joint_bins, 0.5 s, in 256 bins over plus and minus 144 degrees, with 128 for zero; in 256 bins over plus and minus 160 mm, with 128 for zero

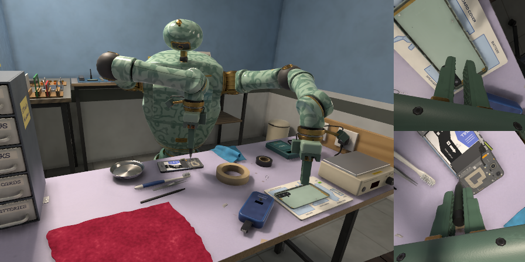R joints 126 7 -101 88 -104 99 -30, 527 24 98, 1 -1 -100, -98 19 -1, 11. L joints 127 34 -124 57 -92 85 59, 712 342 71, 13 2 -99, 91 -40 11, 12. Torso joints 140. Base. Camera 1282 -34 419, -94 9 -34, 8 100 5

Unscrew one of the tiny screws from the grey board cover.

126 128 131 128 124 131 182 0 128 128 128 128 128 128 128 28 128 128 128 128
